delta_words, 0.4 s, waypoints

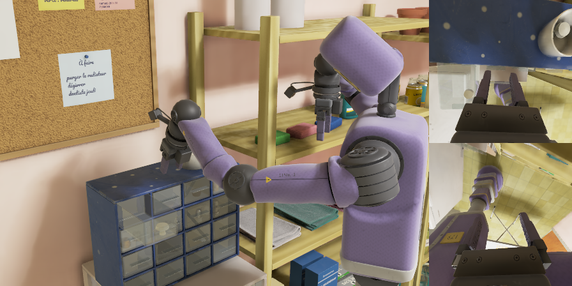R 280 358 1179, 0 100 0, 41 0 91, 68. L -111 421 1105, -25 87 43, 81 -5 58, 33. Camera 779, 0 31 95, 100 1 0

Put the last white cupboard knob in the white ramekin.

R near 1 tipaway 0 L left 36 down 31 near 112 tipnear 9 tipright 10
